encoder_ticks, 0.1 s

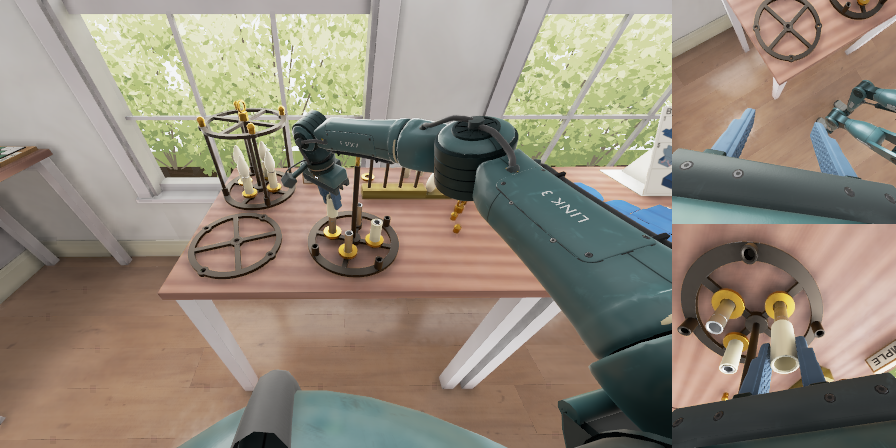R joints 94 6 -107 47 -91 83 -83, 635 -118 130, 15 -22 -96, 83 56 0, 29. L joints 129 74 -104 82 -64 97 -43, 453 433 354, 24 -35 -90, -82 -57 0, 68. Torso joints 378. Base. Camera 112 -17 514, 74 -16 -66, -21 -98 0
3121,2120,835,2583,1009,2989,1102,29,3521,2895,859,2979,1317,3151,1563,68,378,0,0,2048

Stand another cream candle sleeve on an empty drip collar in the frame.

3097,2117,828,2580,999,2968,1110,24,3521,2895,859,2979,1317,3151,1563,68,378,0,0,2048
